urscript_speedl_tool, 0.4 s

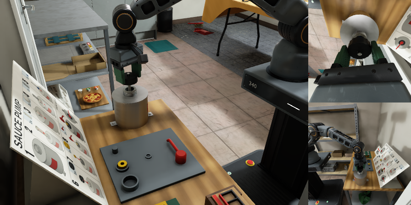R -91 398 798, 0 100 0, -72 0 -69, 57. Camera 577, -1 54 84, 100 2 0

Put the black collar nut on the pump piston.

speedl(in_tool([0.000, 0.000, 0.026, 0.00, 0.00, 0.00]), a=5)
rq_move(128)
